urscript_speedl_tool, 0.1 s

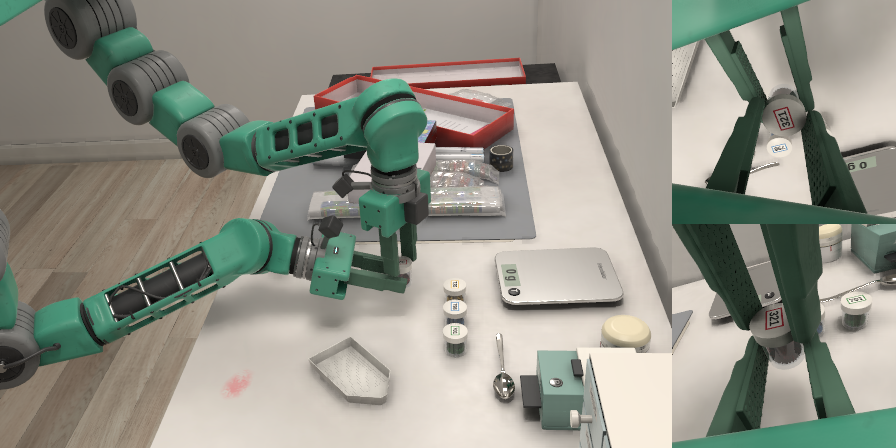R 39 668 931, 96 26 -12, -12 -1 -99, 30. L 30 645 932, 0 100 0, 62 0 78, 34. Camera 1474, -5 52 86, 99 10 0

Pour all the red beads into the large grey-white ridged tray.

speedl(in_tool([0.000, 0.000, 0.000, 0.00, 0.00, 0.00]), a=5) # right
rq_move(254) # right
speedl(in_tool([0.000, 0.000, -0.008, -0.01, 0.02, -1.87]), a=5) # left
rq_move(255) # left
